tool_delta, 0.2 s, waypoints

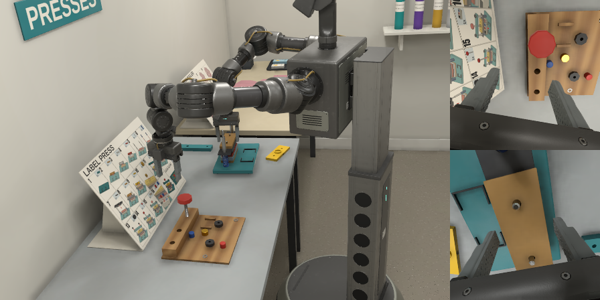R -68 869 1960, 0 100 0, -98 0 18, 73. L -264 757 1448, 0 100 1, 88 0 -48, 67. Base. Camera 1759, -4 43 90, 100 9 0

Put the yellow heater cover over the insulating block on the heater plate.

R498493479500500501500 L500500500 B500500500
